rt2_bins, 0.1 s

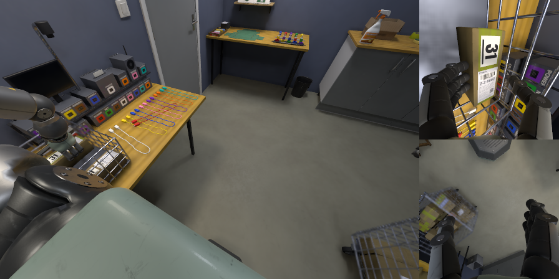R 439 -305 394, 0 0 -100, 48 88 0, 126, tips 0 -75 145, 23 74 147, 0 74 147, -23 74 147. L 169 789 103, -6 62 -78, -8 78 62, 73, tips 0 46 145, 23 -44 147, 0 -44 147, -23 -44 146. Base. Head 29 49. Camera 121 39 615, 58 32 -75, 48 -88 0

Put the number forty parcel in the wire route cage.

0 128 128 128 128 128 128 0 128 128 128 128 128 128 128 128 128 128 128 128 128 126 129 128 128 128 107 128 129 128 128 127 128 128 127 128 128 127 128 128 128 128 128 128
